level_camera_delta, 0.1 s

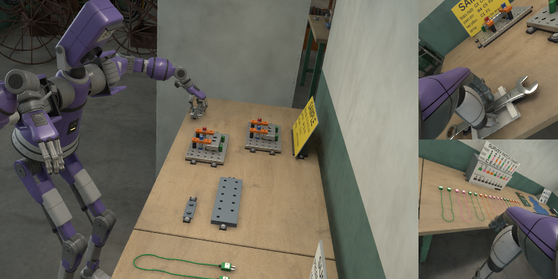R -402 636 988, 0 100 0, 64 0 -77, 96, tips 15 -12 123, 21 106 124, 4 106 125, -13 107 122. L 1 933 2010, 0 100 0, -99 0 14, 28, tips 15 -25 125, 24 -68 125, 6 -68 125, -10 -40 66. Base. Camera 954, 3 48 88, 100 -7 0

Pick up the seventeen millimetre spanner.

Rt500500500 L500500500500500500497t500497500i500502500m500502500r500500500 B500500500
